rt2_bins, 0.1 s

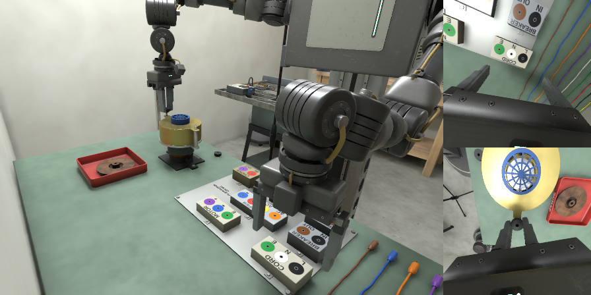R 439 -424 1021, 0 0 -100, 99 17 0, 23. L 640 153 959, 0 0 -100, 0 100 0, 110. Base. Camera 956 278 1253, -69 -60 -40, -67 74 3

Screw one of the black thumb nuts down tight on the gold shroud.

0 128 128 125 128 128 128 255 128 128 128 128 128 128 0 128 128 128
